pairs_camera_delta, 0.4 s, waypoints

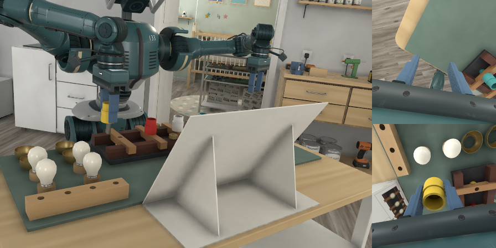R -193 -21 896, -10 95 29, -58 -29 76, 37. L 263 -136 1368, -10 95 29, -57 19 -80, 56. Base. Camera 444, 10 -95 -30

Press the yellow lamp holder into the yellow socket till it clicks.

R: position x=+3 y=-25 z=+136 rotation rx=+0.5 ry=+0.1 rz=-0.1 grip=-36 | L: position x=+0 y=+0 z=+0 | base forward=+0 left=+0 turn_left=+0.0
